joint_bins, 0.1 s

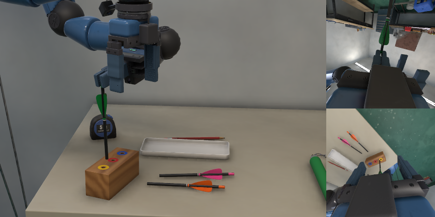R joints -21 52 52 0 -103 21, 664 7 284, 0 0 -100, 0 -100 0, 94. L joints 4 20 71 78 -94 89, 557 28 264, 1 -98 -20, 100 0 2, 6. Torso joints 804. Camera 1335 -779 558, -58 76 -31, 79 61 1

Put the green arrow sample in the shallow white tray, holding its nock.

128 128 128 128 128 128 255 129 126 138 117 126 127 0 128
